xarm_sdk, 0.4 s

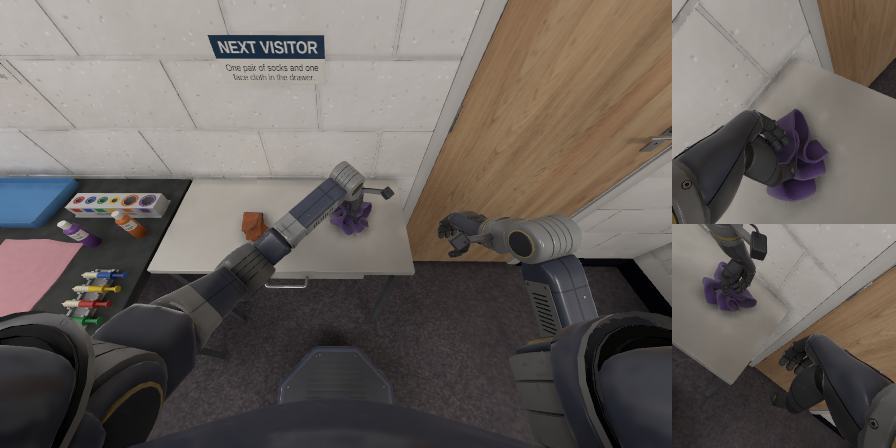R 397 -287 953, 0 0 -100, 99 10 0, 39, tips 15 20 124, 21 74 125, 4 74 125, -13 74 122, -27 77 109. L 576 -64 854, -14 3 -99, -96 26 14, 28, tips 15 -25 124, 21 -67 125, 4 -67 125, -13 -65 122, -28 -69 109. Base. Head 0 55. Camera 105 -2 1460, 57 0 -82, 0 -100 0
right.set_servo_cartesian([397.5, -286.6, 953.5, -179.8, -0.2, 95.9])
right.set_gripper_position(349)
right.move_thumb(14.5, 19.5, 124.2)
right.move_index(21.1, 74.0, 125.2)
right.move_middle(3.6, 73.9, 125.0)
right.move_ring(-12.7, 74.3, 122.0)
right.move_little(-27.3, 76.8, 109.0)
left.set_servo_cartesian([576.3, -64.1, 854.5, 171.9, -0.4, -105.0])
left.set_gripper_position(243)
left.move_thumb(15.0, -24.6, 124.4)
left.move_index(20.8, -66.8, 125.4)
left.move_middle(3.7, -67.4, 125.1)
left.move_ring(-12.8, -65.3, 122.0)
left.move_little(-27.9, -68.7, 109.2)
base.move(0.0, 0.0, 0.0)
head.move(0.1, 55.0)

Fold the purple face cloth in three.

right.set_servo_cartesian([397.3, -286.5, 953.6, -179.9, -0.1, 95.9])
right.move_thumb(14.6, 19.2, 124.2)
right.move_index(21.0, 73.8, 125.0)
right.move_middle(3.7, 73.8, 125.0)
right.move_ring(-12.7, 74.4, 122.0)
right.move_little(-27.2, 76.8, 109.1)
left.set_servo_cartesian([576.0, -64.2, 856.5, 171.9, -0.4, -105.0])
left.set_gripper_position(118)
left.move_thumb(15.0, -31.8, 124.4)
left.move_index(20.8, -58.7, 125.4)
left.move_middle(3.7, -59.3, 125.2)
left.move_ring(-12.8, -55.7, 122.1)
left.move_little(-27.4, -60.5, 109.2)
base.move(0.0, 0.2, 0.0)
